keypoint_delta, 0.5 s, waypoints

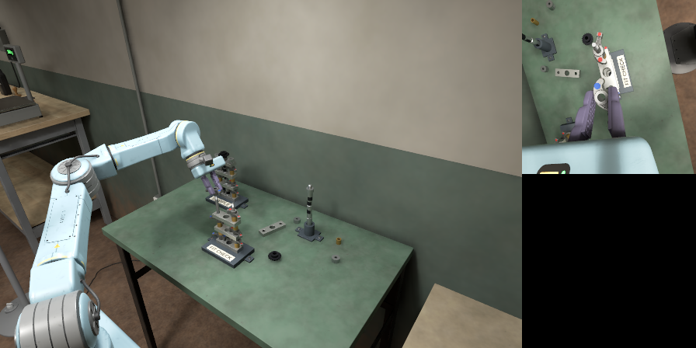R -178 548 939, 41 83 -39, -69 1 -72, 19. Base. Camera 767, -2 47 88, 100 5 0

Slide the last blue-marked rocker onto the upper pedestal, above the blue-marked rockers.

R502510498485500482509500510 B500500500
